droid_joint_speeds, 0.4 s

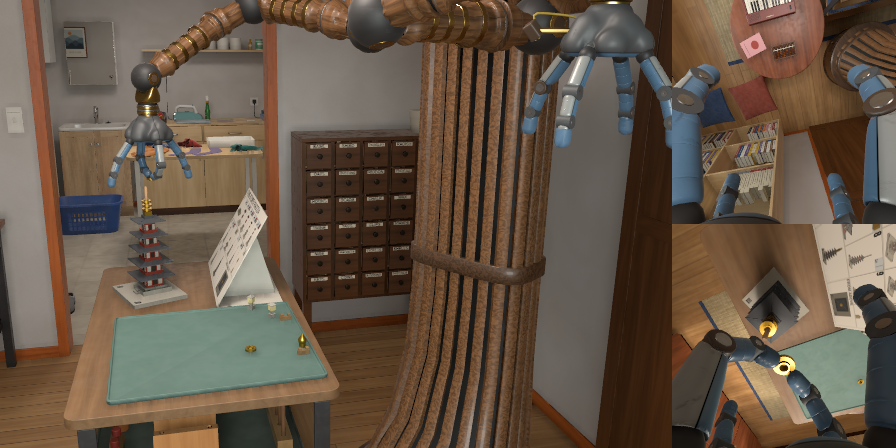R joints 89 102 -120 97 99 -59 -80, 481 -712 363, 0 -2 -100, 12 99 -2, 21, tips 0 -20 163, 116 0 177, -1 20 163, -116 0 177. L joints -15 89 74 117 -96 -105 -13, 471 564 607, 0 0 -100, 0 -100 0, 195, tips 0 110 179, 110 0 179, 0 -110 179, -110 0 179. Torso joints 600. Base. Camera 1467 983 721, -69 -67 -25, -70 72 1

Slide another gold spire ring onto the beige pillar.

[0.02, -0.03, 0.03, -0.17, 0.05, -0.05, -0.17, 0.97, 0.000, 0.000, 0.000, 0.000, 0.000, 0.000, 0.000, 0.000, 0.000, 0.000, 0.000, 0.000, 0.00, 0.00, 0.00, 0.00, 0.00, 0.00, 0.00, 0.00, 0.000, 0.000, 0.000, 0.000, 0.000, 0.000, 0.000, 0.000, 0.000, 0.000, 0.000, 0.000, -0.001, 0.000, 0.000, 0.000]
